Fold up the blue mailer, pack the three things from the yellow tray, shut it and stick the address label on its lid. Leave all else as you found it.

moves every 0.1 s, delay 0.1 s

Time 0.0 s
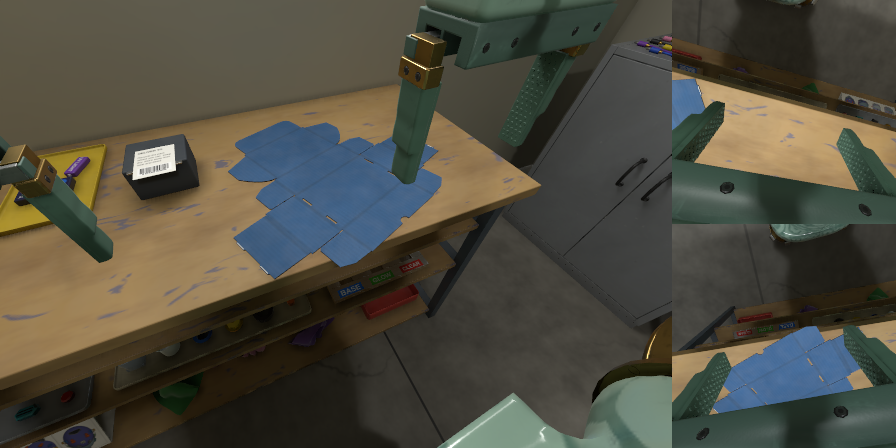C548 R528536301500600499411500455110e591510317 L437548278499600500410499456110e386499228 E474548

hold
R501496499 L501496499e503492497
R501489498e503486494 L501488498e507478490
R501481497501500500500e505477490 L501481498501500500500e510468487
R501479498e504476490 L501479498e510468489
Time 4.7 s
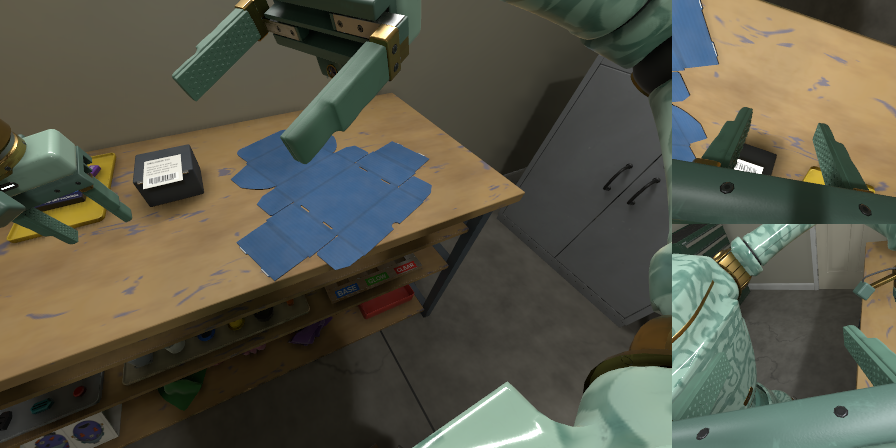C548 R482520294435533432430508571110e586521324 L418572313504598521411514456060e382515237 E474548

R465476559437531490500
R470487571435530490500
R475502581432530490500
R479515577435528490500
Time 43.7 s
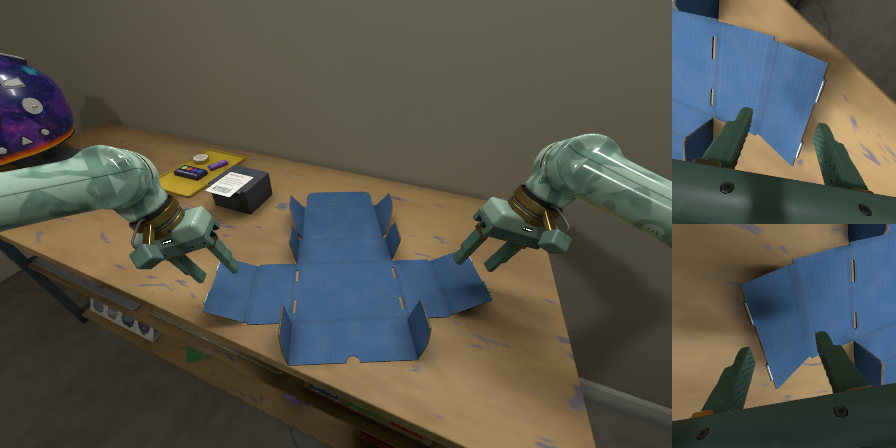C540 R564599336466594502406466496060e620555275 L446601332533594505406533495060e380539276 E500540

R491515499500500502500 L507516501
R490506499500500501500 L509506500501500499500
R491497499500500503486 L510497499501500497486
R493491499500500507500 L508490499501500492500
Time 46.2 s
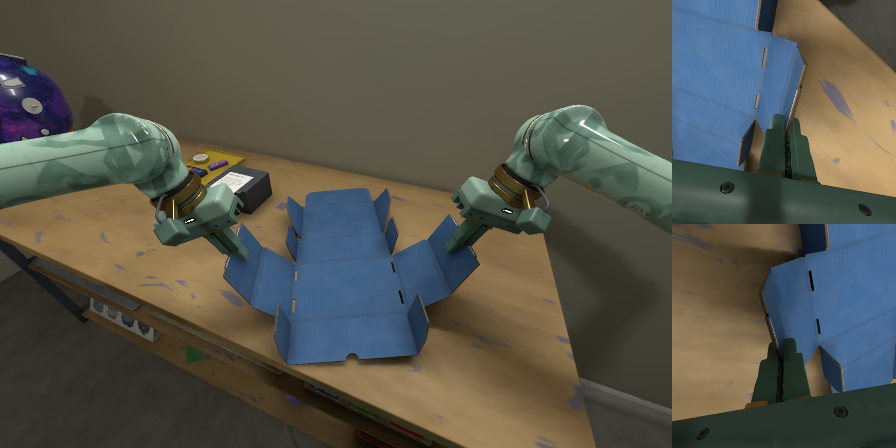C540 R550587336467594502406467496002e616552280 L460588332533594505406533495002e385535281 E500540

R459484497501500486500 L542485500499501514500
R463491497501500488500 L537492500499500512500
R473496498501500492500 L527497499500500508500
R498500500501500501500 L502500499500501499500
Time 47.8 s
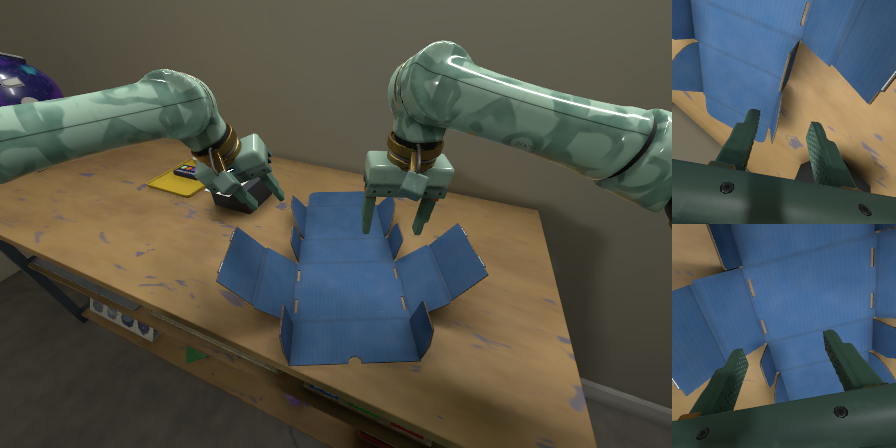C540 R521577335495600503400495496084e588534298 L466580362532589532407536495046e399531291 E500540

R473534499501500496500e471520509 L508532536508498496500
R484541499500500498500e483529505 L511532526505499498500
R494544500 L511527517
R499539500 L507515508
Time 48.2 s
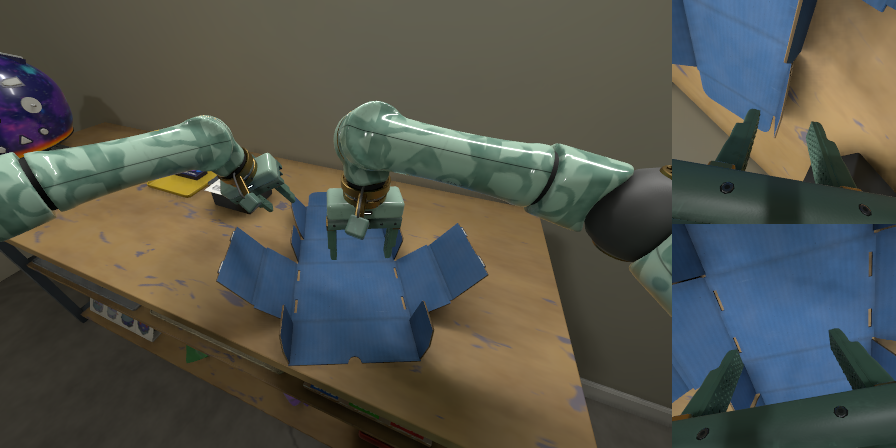C540 R511593335501600503400501496084e575541302 L469593376536584542409541496046e405541295 E500540

R500530499
R500516499
R500505499
hold
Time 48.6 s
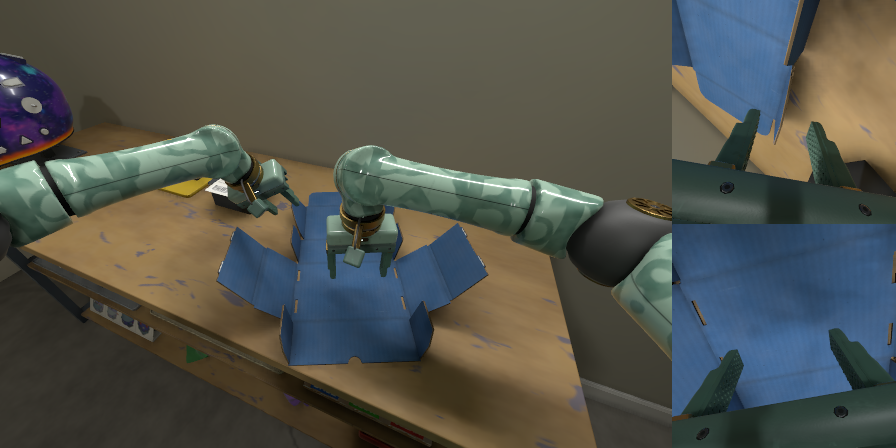C540 R511604335501600503400501496084e575550302 L470596377536583542409541496046e407543297 E500540

hold
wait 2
R500498499
L500498499
hold
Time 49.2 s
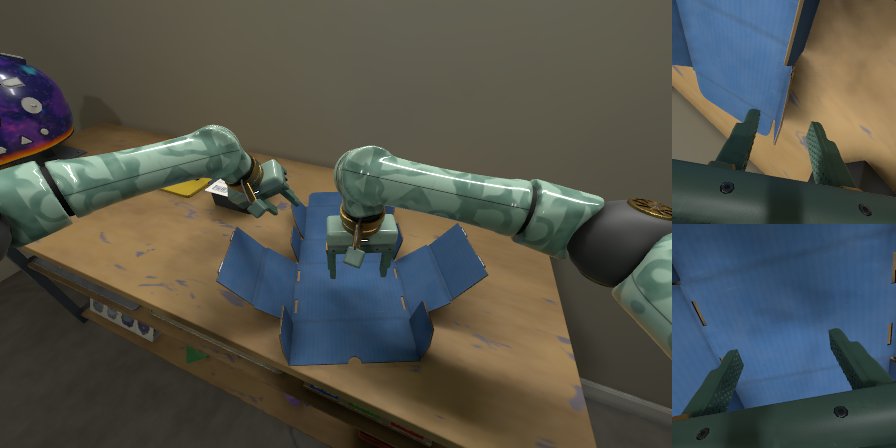C540 R511604335500600503400501496084e575550302 L470596377536583542409541496046e407543297 E500540

R500499500 L500499500
hold
hold
R501509499 L506509505500500499500
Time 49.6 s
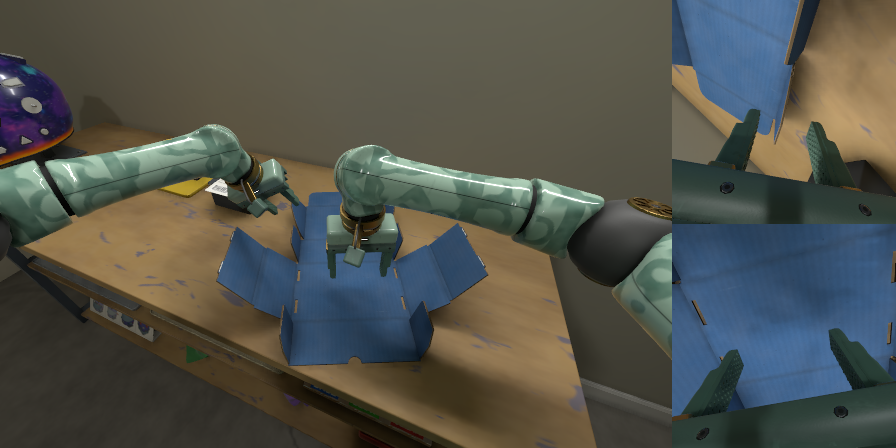C540 R511604335500600503400501496084e575550302 L470596378536583542409541496046e407543297 E500540

R503518499 L512520511500501500494
R503521500500501500500 L516529515500501505500
R502518500 L517530516500500510484
R501515499 L514526513500500513500
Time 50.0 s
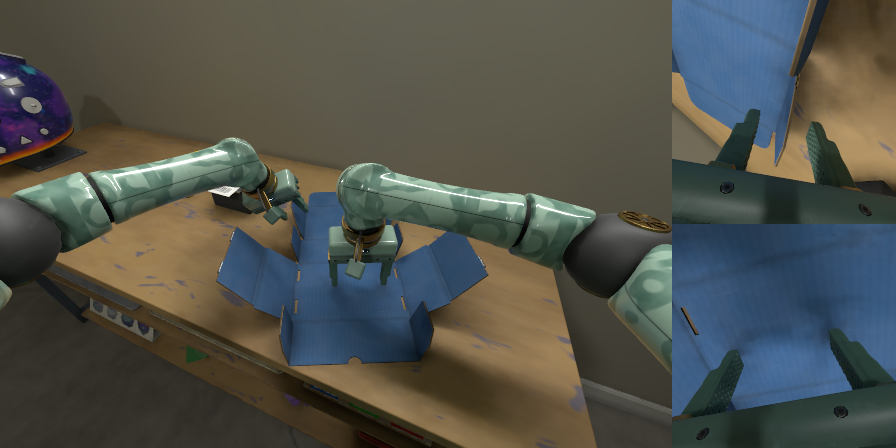C540 R512611335501600503400501496084e575554301 L475605383533585541407537497046e415548300 E500540

R501512499 L509521510500499514474
R501509499 L504514506500499511500
L502510504500500507488
hold
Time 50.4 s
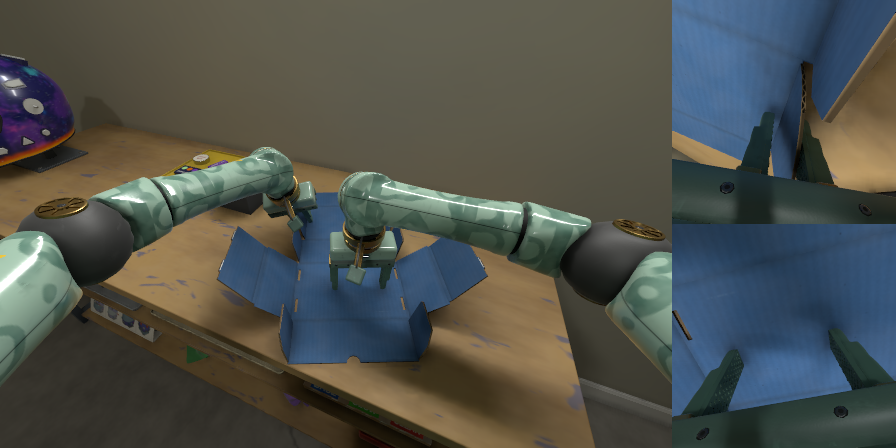C540 R512613336500600504400500497084e576557302 L478613387517590541402520496015e432551304 E500540

L502505503500500501485
hold
L499505503502500500500
L498499502512499501500
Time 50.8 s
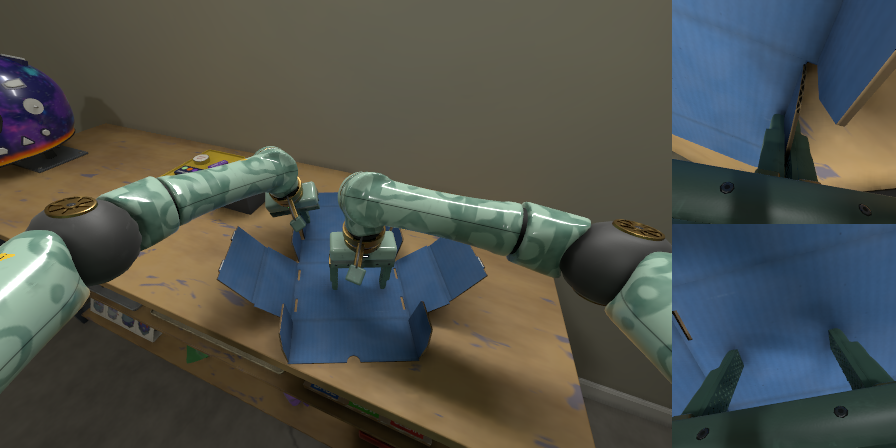C540 R512613336500600504400500496084e576557302 L479613387516590541402519497002e434551304 E500540

L498492500523499501500
L498489497528499501500
L498488494527500501500
L499482493520500500500e478497494
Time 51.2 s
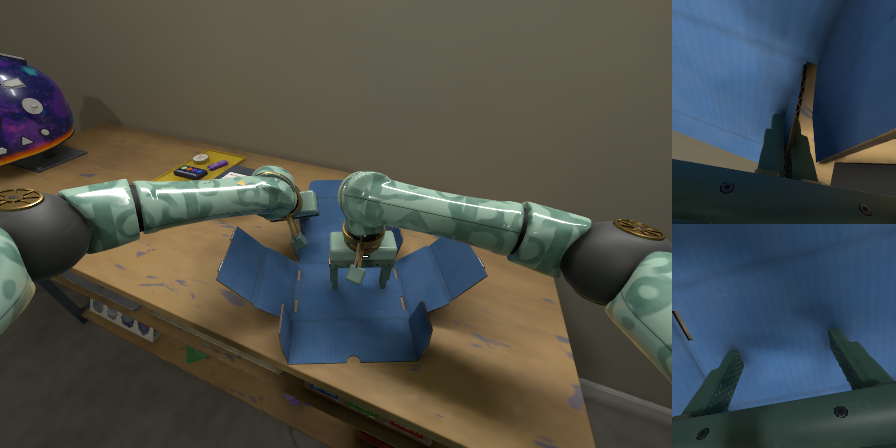C540 R512613336500600504400500496084e576556301 L479608386514572568402517502003e422547302 E500540

R501509500 L500475492512501500500e484491496
L500472490505501500500e487486497
L501475488
L501481488495501500500
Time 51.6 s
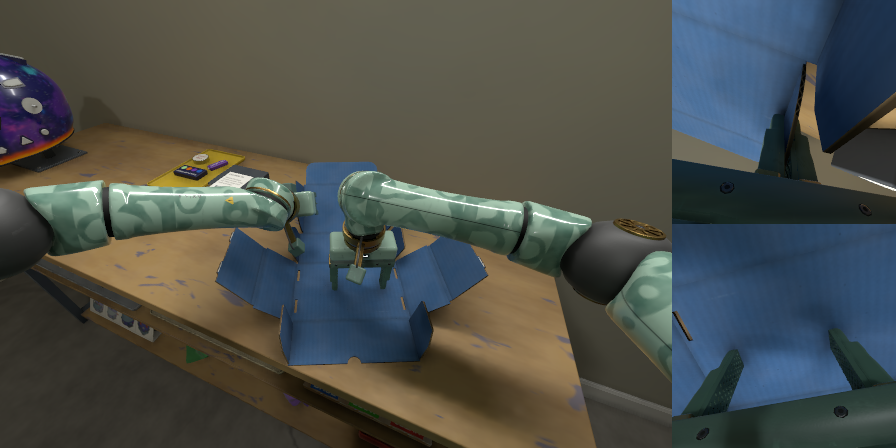C540 R512613335500600503400500496084e576556301 L479598383514559579402517505002e415545300 E500540

L501489490489501500500
L501503498478501499500
L501515505469500499500
L502517507470500499500
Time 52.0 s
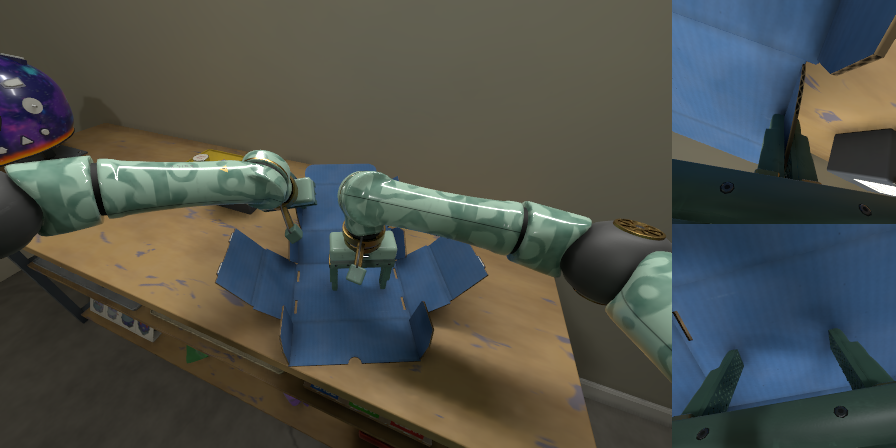C540 R512613335500600503400500496084e576556301 L479597382514575564402518501003e416539301 E500540

L502513505474500498500
L501512504476500498500
L500506499481500499500
L500498493487500499500
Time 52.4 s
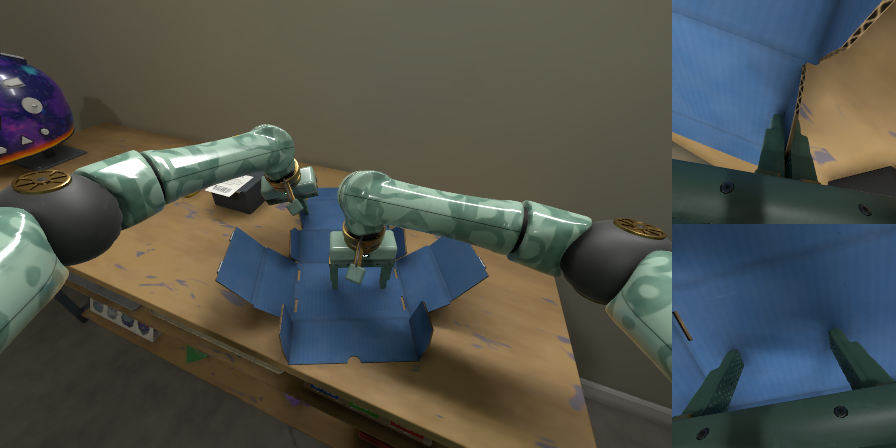C540 R512613336500600503400500497084e576556301 L479605384516593532402519495002e432543304 E500540

L500491487491500500500
L501487482494500500500
L501488478494500500500
L501492476493500499500
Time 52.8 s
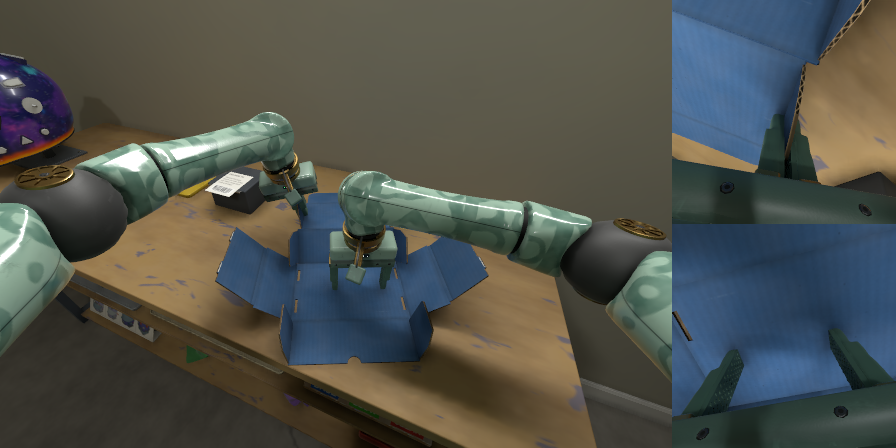C540 R512613336500600503400500497084e576556301 L479601378516596524402518493002e434542304 E500540

L502496475493500499500
L502499476493501500500
L502502484495501500500
L502505493497500500514
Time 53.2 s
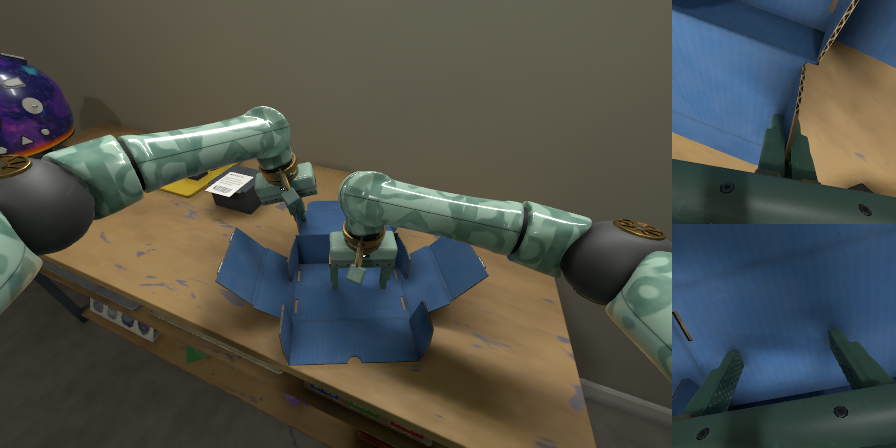C540 R512613336500600503400500496084e576556301 L479599370516597517402518491002e428539303 E500540

hold
hold
hold
L499499500500500499506
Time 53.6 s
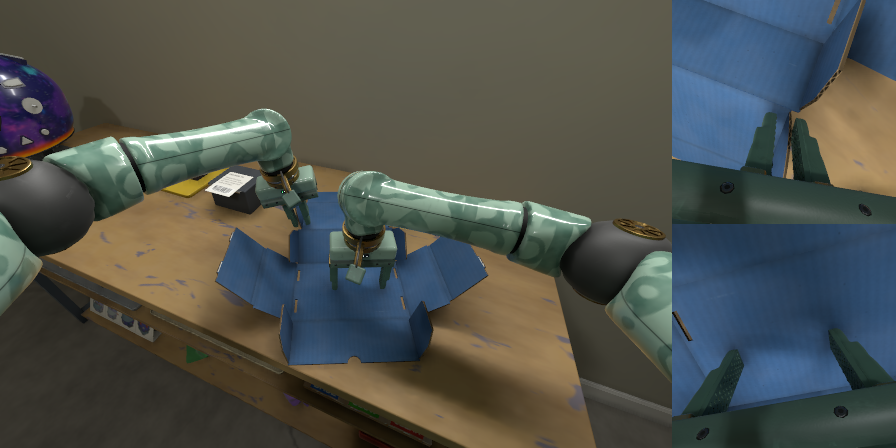C540 R512613336500600503400500496084e576556301 L480600369516598515402518491016e427539303 E500540

L497488499500500498500e493490498
L493474496500500498508
L489463486502505500500
L488461474504513503514
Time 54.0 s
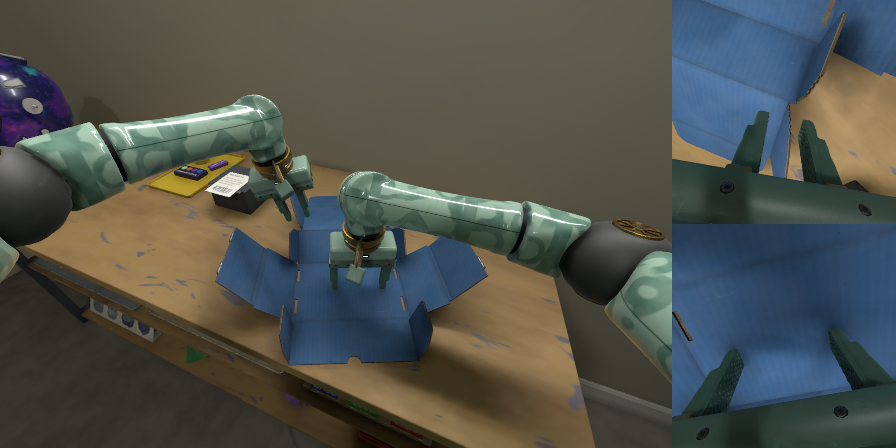C540 R512613336500600503400500496084e576556301 L478592367519597516402520492030e424536303 E500540

L487469462506523510500
L488479452508532515512
L489485447510537518500
L489487446510538519512
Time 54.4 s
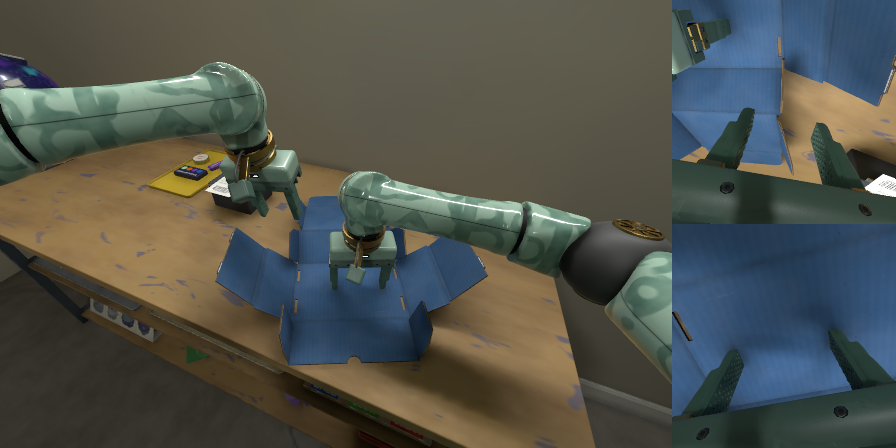C540 R512613336500600503400500496084e576556301 L473579349510597521405503531056e410526297 E500540

L492490446509538518500
L496495448507539517512
L505505450503540516500
L514515452500540515512
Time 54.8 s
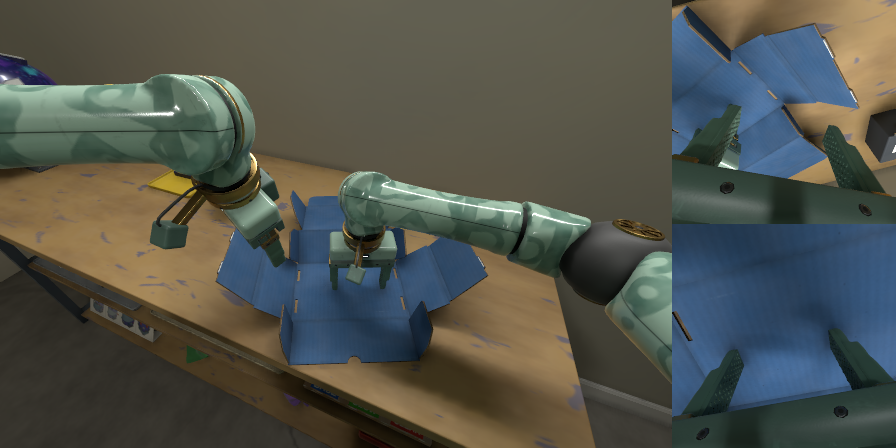C540 R512613336500600503400500496084e576557301 L471576326501595532440475576080e401520291 E500540

L519525457497538514500
L521533461496535512511
L515537476496523507500
L506535492498509503500
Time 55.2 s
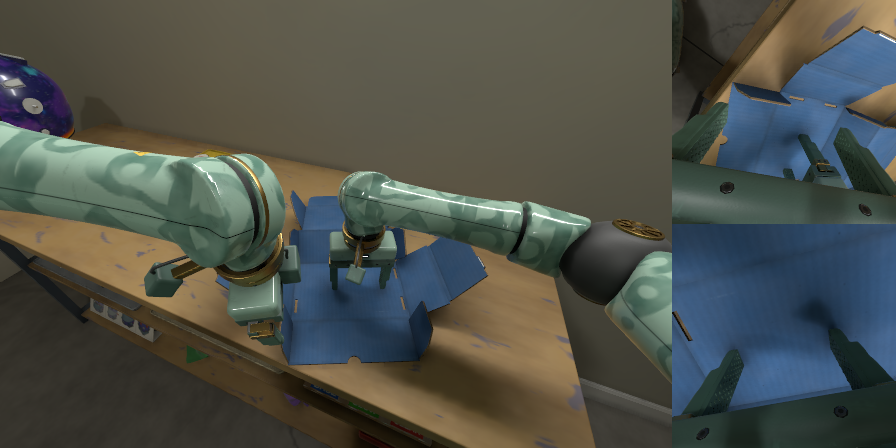C540 R512613336500600503400500496084e576556301 L479587308499596529493471596103e407523295 E500540

L501522500
hold
hold
hold
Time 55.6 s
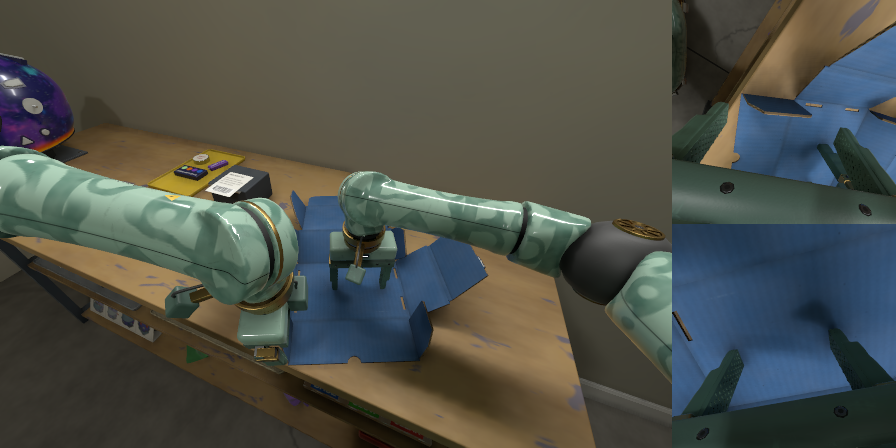C540 R512613336500600503400500496084e576556301 L479595307499596528496472596103e409530297 E500540

hold
hold
L500501501
L500501502
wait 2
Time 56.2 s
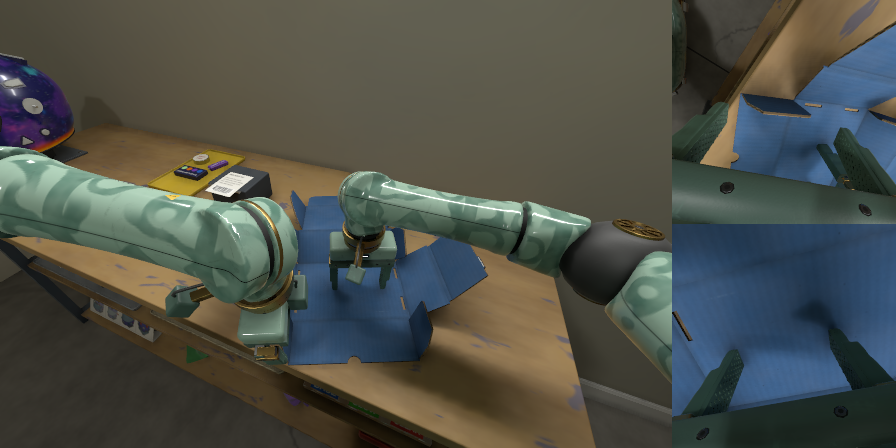C540 R512613336500600503400500496084e576556301 L479595308499596528496472596103e409530297 E500540

hold
L500514502
L499526505
L499525509500501500500
L499515513
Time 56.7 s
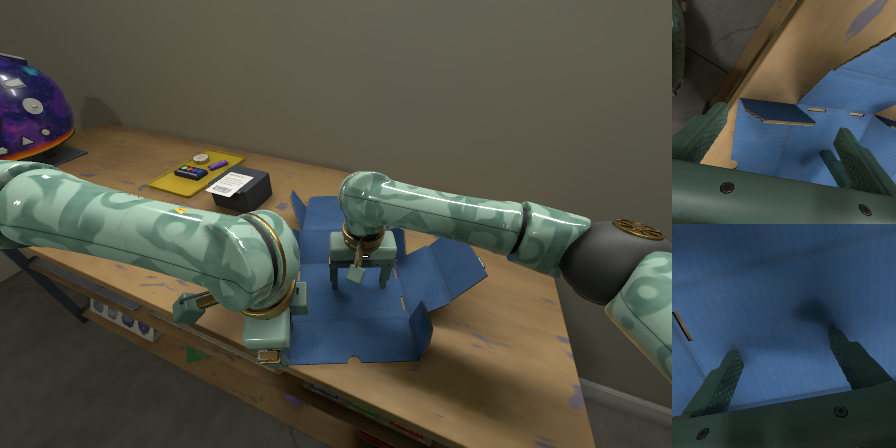C540 R512613336500600503400500496084e576556301 L479600309499596527496473596103e409534298 E500540

L499499514
L500485513
L500480515
L499482518
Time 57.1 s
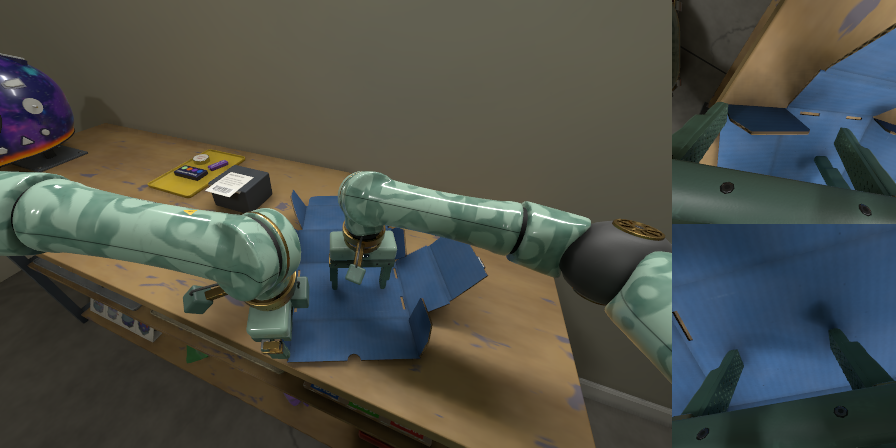C540 R512613336500600504400500497084e576556302 L479601313499596527497473596104e408536298 E500540

L499484521
L500486523501500500496
R500500501500500500500 L501505495500500500500
hold
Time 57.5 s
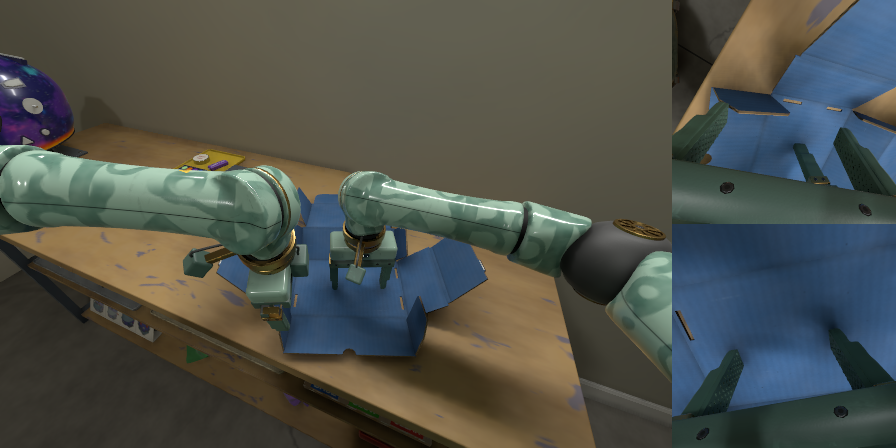C540 R512613336500600504400500497084e576556301 L479594320499597525497475597101e408532297 E500540

hold
hold
L500499499
hold
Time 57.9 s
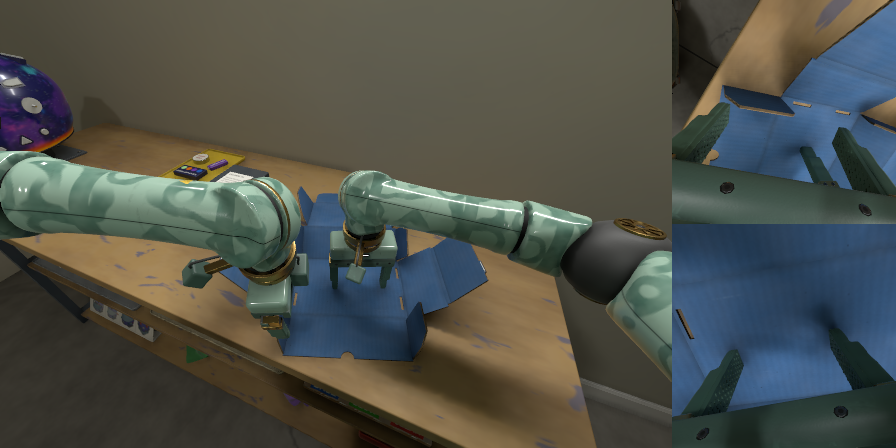C540 R512613336500600503400500497084e576556301 L479596317499597526497474596101e408533297 E500540

R500501500 L499501497500501500500
R500505500 L495505489501504500500
R500508500 L492510483501507500503
L495519490501505500500
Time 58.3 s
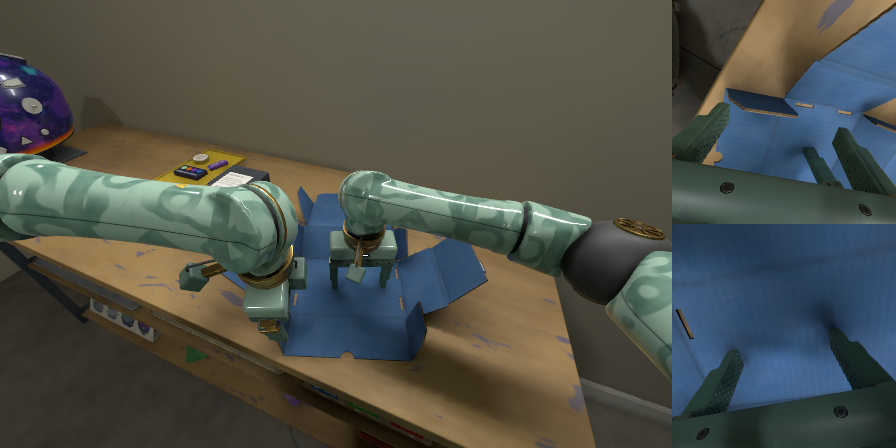C540 R512613336499600504400500497084e576556301 L478597315500596527500473596101e407533296 E500540

R500508499 L501524499
L502516502
hold
hold
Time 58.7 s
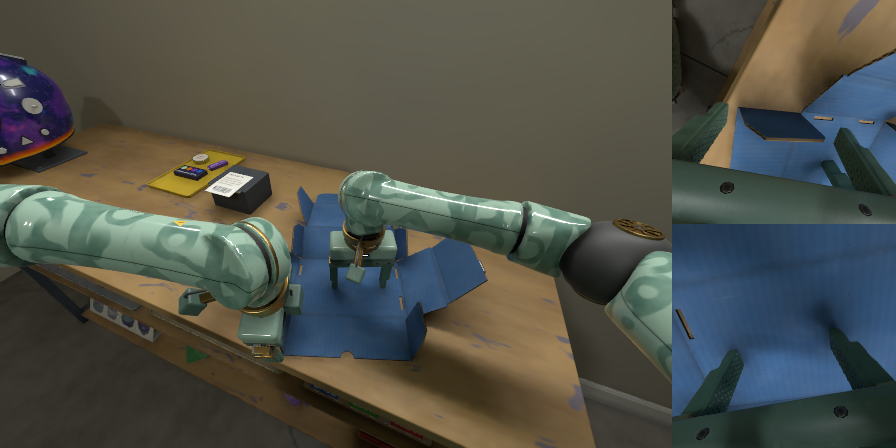C540 R512613336500600504400500497084e576556301 L477605313501596528504472596104e406539296 E500540

hold
hold
hold
L500500507
L501499513
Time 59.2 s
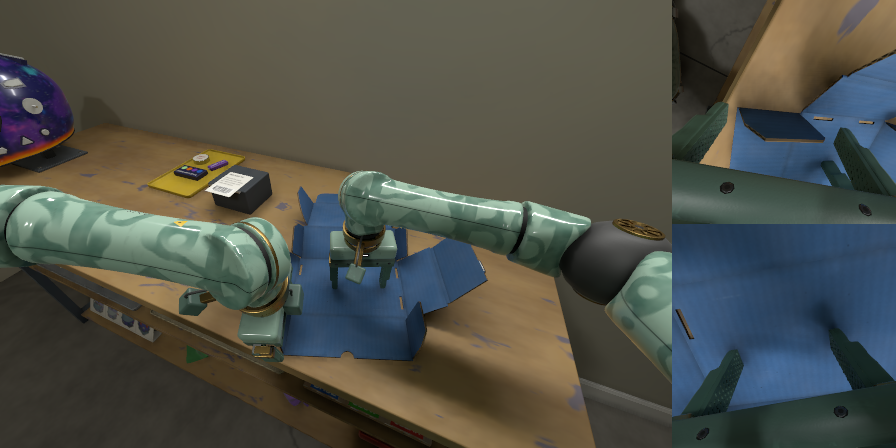C540 R512613336500600504400500497084e576556301 L477605313501596528504472596104e406539296 E500540

L501491514
L500482512500501500500
L500479515
L501482518
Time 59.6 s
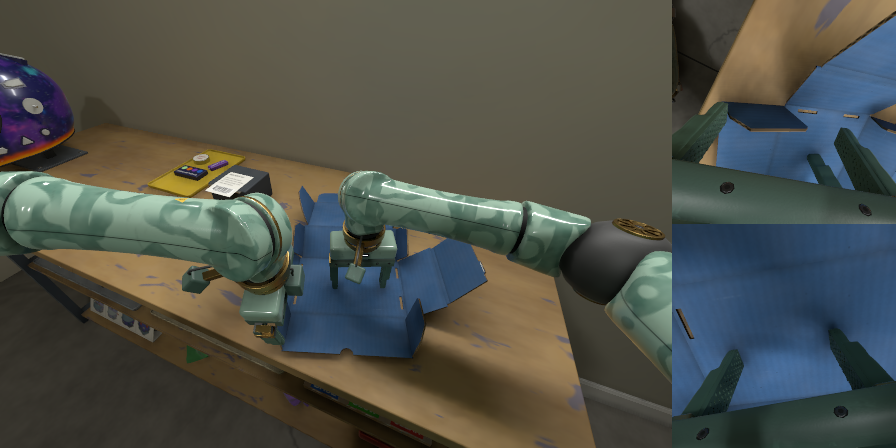C540 R512613336500600504400500497084e576556302 L477600318501596527505473596105e406537297 E500540

L501484520
L501486521501500500496
L502489523
L502493523502500500489
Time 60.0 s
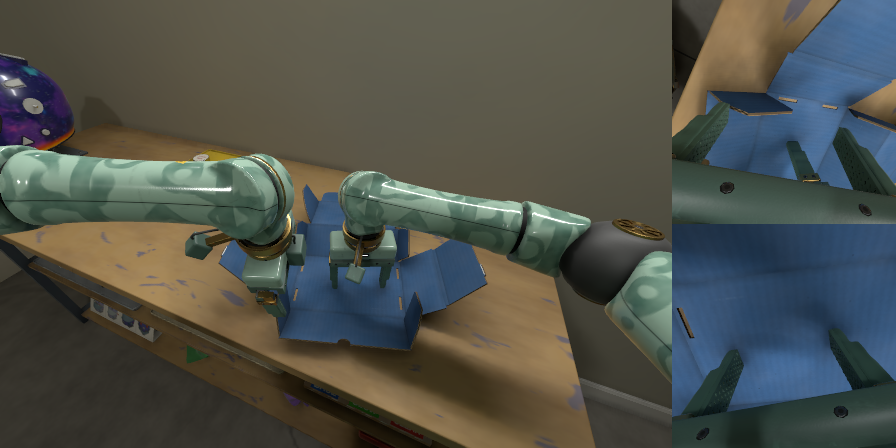C540 R512613337500600504400500497084e576556302 L478593326501597526505474596102e407533297 E500540

L502498524
L502504524502500499479
L502510524
L501514523
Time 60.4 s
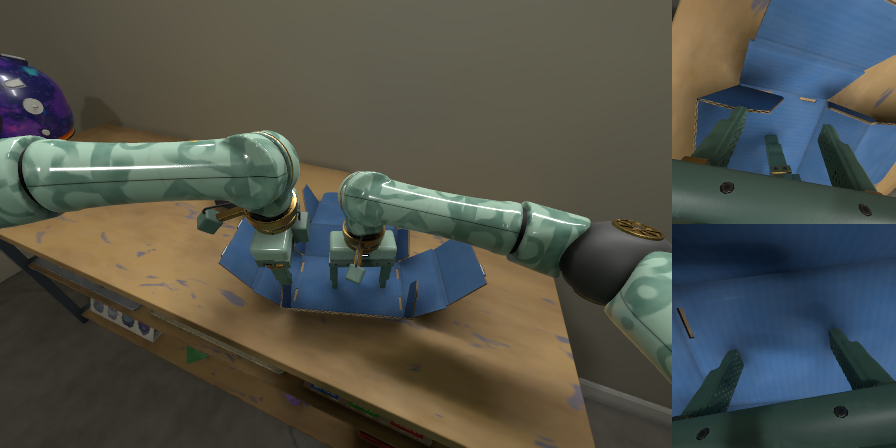C540 R512613337500600504400500497084e575557302 L479591335502597526505474596070e409534298 E500540

L500514514
L499513505
hold
hold
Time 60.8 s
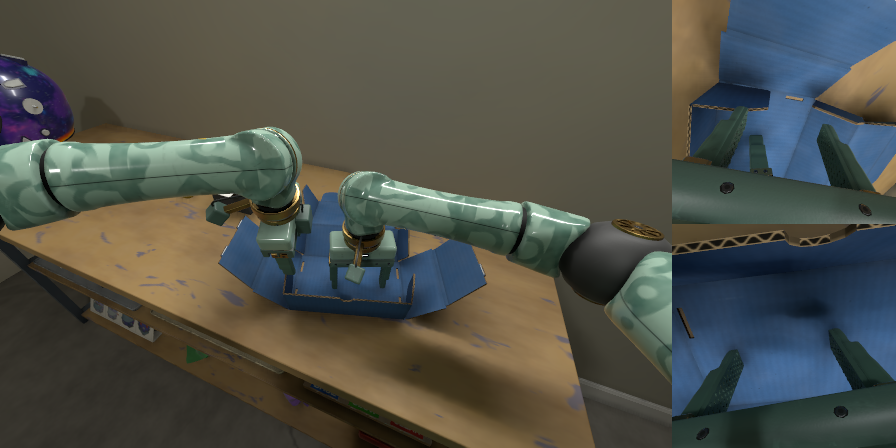C540 R512613337499600504400500497084e575557302 L479592340502596526504474596069e411536299 E500540

L500508504501503500500
L500507508501505500500
L500508509502504500500
R500506499 L500510507
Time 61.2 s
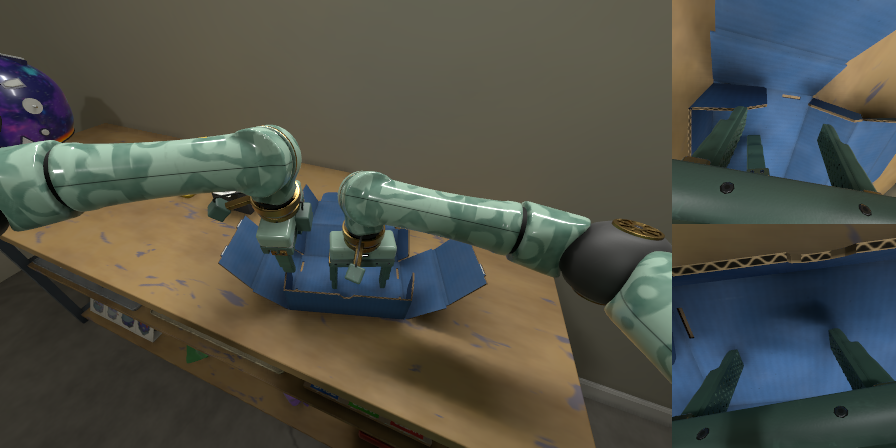C540 R512613336499600504400500497084e575556301 L479593341503596526508474596070e411536299 E500540

R500495499
R500480500500501500500
R501460502500504500500 L499507500
R503448505499507499500
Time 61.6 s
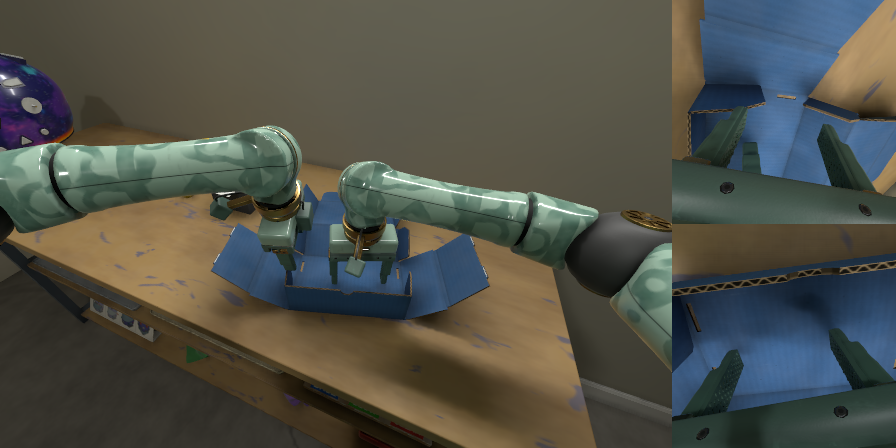C540 R512607336500600504400500499084e576554301 L479593342503596527509473596069e412537299 E500540

R511450511496508500500
R520460516493506501490
R530474521489503502500
R535487523487501502483
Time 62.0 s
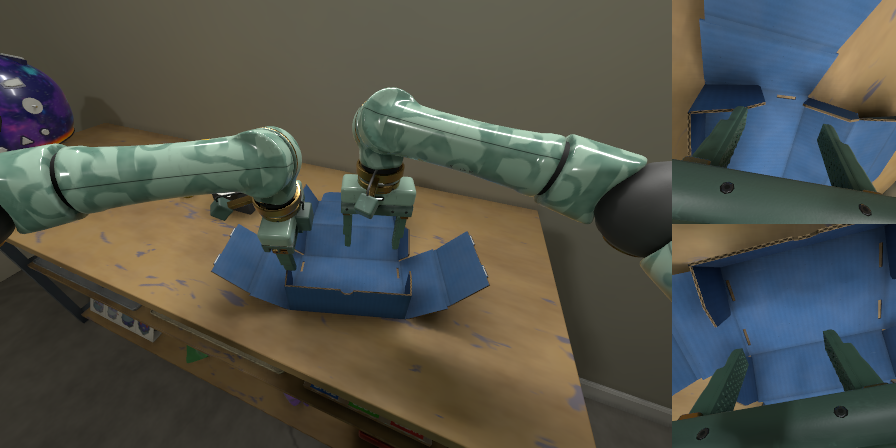C540 R518588342499600496400499508074e577540302 L479593343503596527509473596069e412537299 E500540

R536493524487501503500
R535496523488500503478
R526505516491500502500
R515515509495500500500
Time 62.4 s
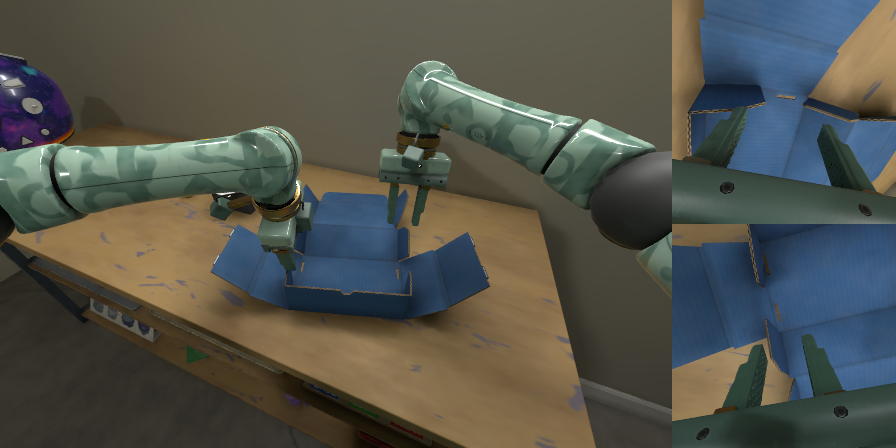C540 R533585352494597477401496510035e574537303 L479593343503596527509473596069e412537299 E500540

R506513504
hold
R500500500500500500500
hold
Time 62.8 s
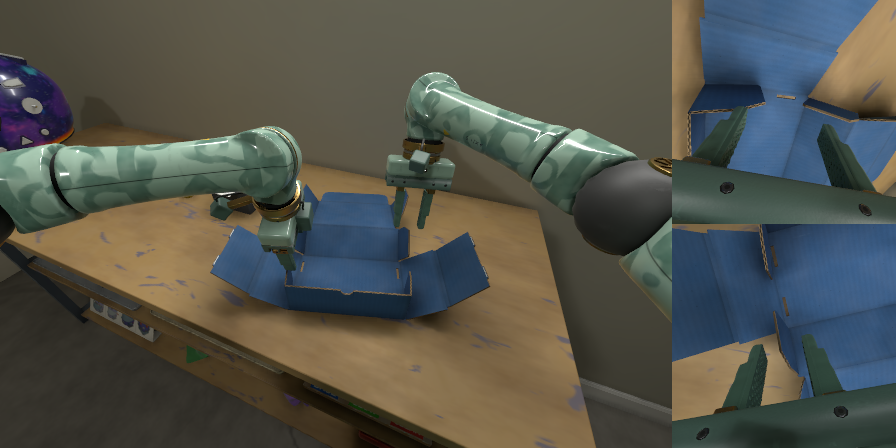C540 R536589353494597474401497510035e572540303 L479593343503596527509473596069e412537299 E500540

hold
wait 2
R499501501
hold
hold
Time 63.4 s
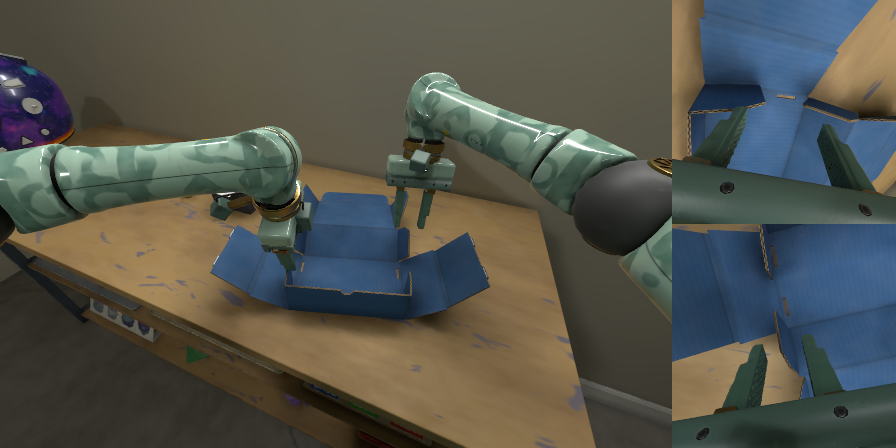C540 R536589353494596474401496510035e571540303 L479593343503596527509473596069e412537299 E500540

R500500501
hold
hold
R500509499
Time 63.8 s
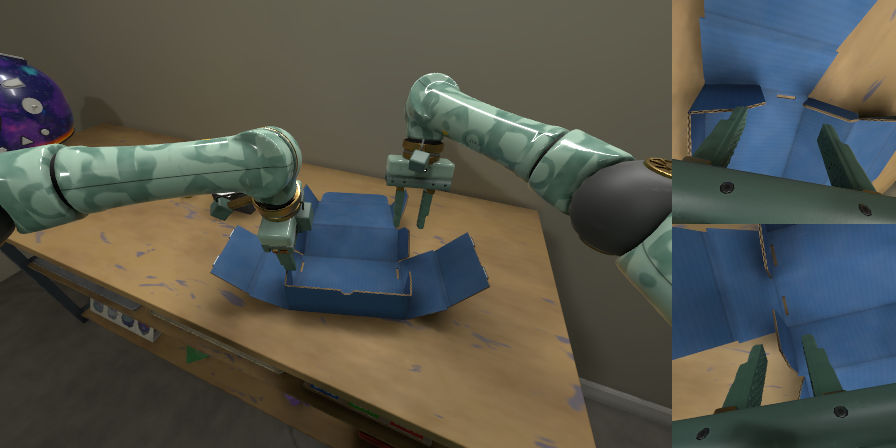C540 R536589354494596474401496510035e571540303 L479594343503596527509473596069e412537299 E500540

R500519499500500500497
R500524499
R499523500500500500495
R499520500
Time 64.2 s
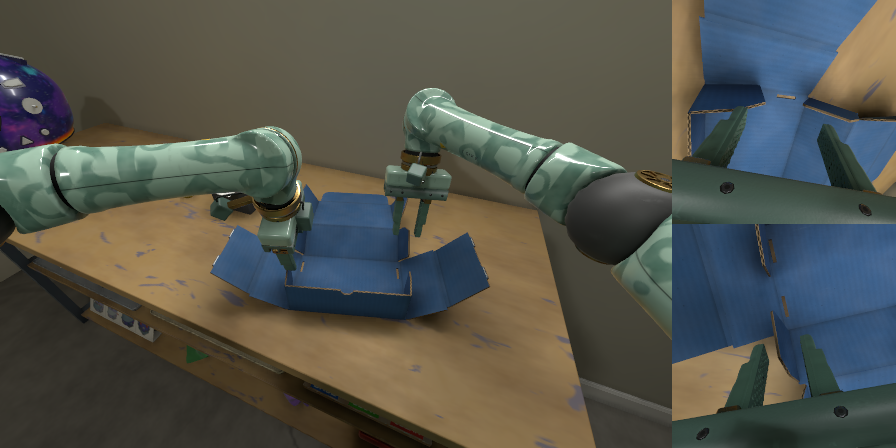C540 R536596353494596474401496510032e572544303 L479594343503596527509473596069e412537299 E500540

R499515500501500500489
R498508500
R497502500500500500484
R497500500
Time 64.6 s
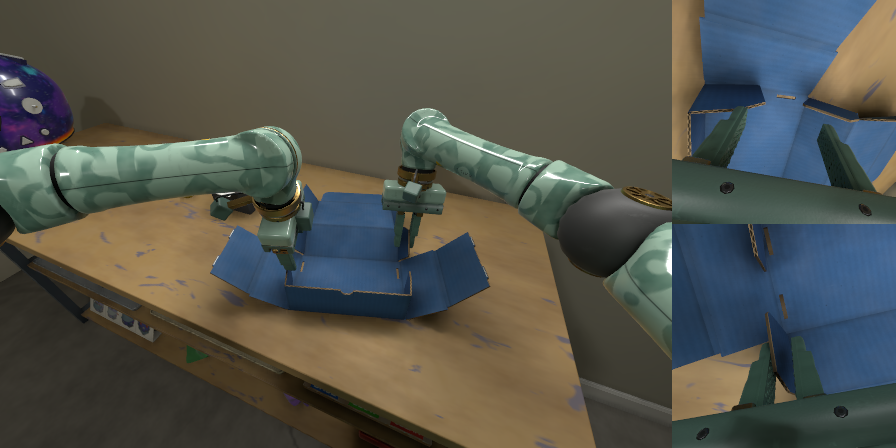C540 R535602353494597475401496510016e571547303 L479593343503596527509473596069e412537299 E500540

R498500500501500500500
R498500498509501499500
R498500494518501499500
R499502491525501498500e549509486
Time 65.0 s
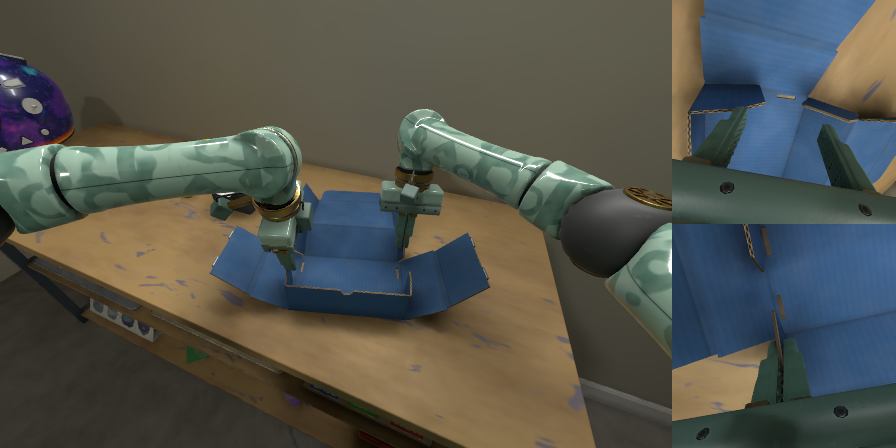C540 R535602353496598480400498509002e574547303 L479594343503596527509473596069e412537299 E500540

R500503489529502498500
R500505488532502498500
R500507487536501498500
R500508488534501498500 L499508499496500501500
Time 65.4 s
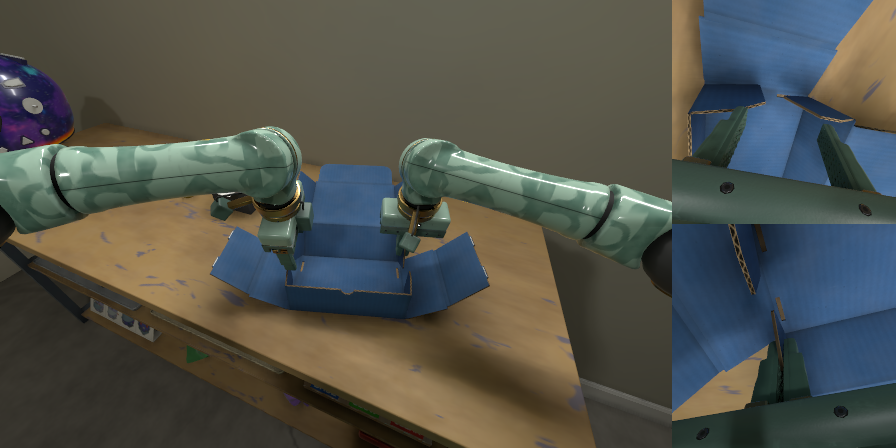C540 R534603348500597525400498509002e594551296 L480594343503596527509473596069e412537299 E500540

R499508491528502499500 L499510498490500502500
R499506495518501500500 L499511498486500502500
L499511498485500502500
L500510498488500501500
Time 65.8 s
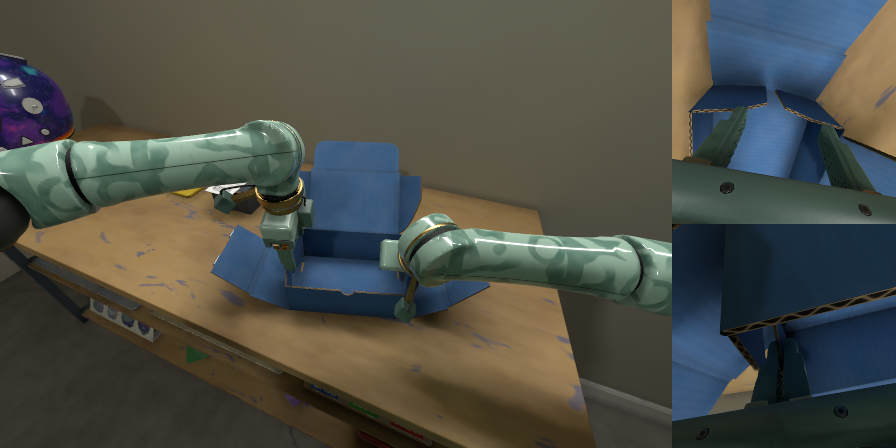C540 R534605343504578563400498509002e601558291 L479595343501599514509486599069e415537300 E500540

R500501500 L500508499492500501500
L501507499496500500500
R500501500500501502518 L502506499499500500494
R500494500
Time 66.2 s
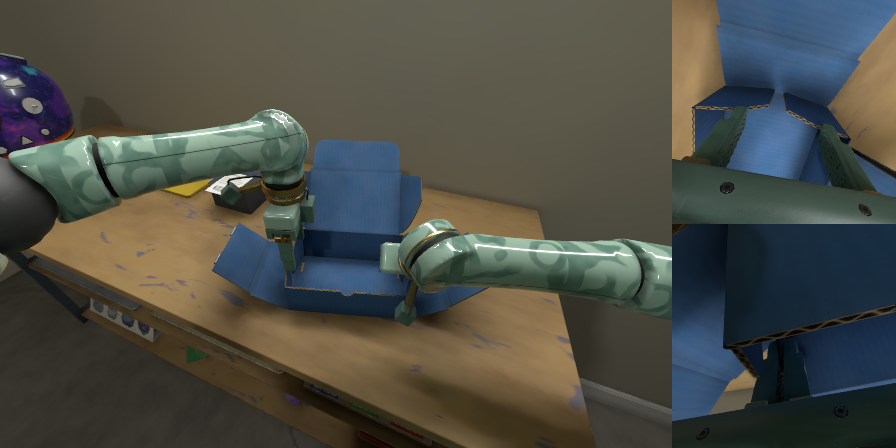C540 R534605343504577563400498509002e601558291 L479596342500600500510500600070e420537302 E500540

R501481500500500501510 L503506499500500500493
R505468499498500502500
R510459496494500503507
R519459491487499505500 L501505498
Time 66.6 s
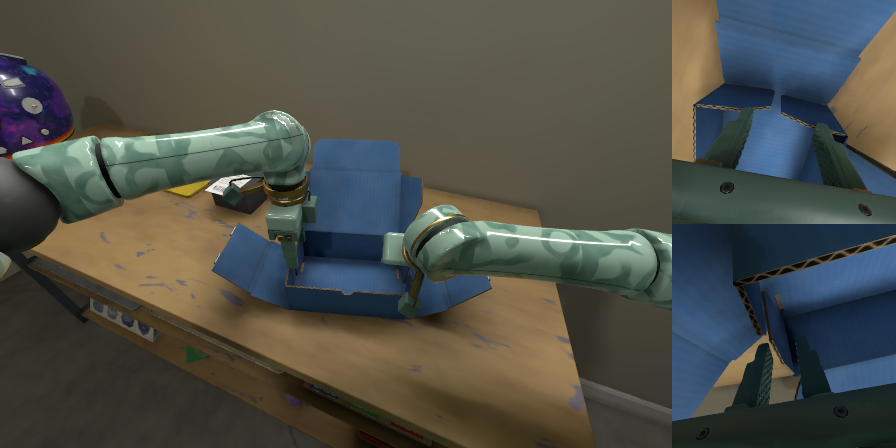C540 R535598343503578562401496509024e603554291 L480596342500600501509499600058e421538302 E500540

R529462485479497509504
R537466482475497512500
R542470482474496514503
R545482488479496515500
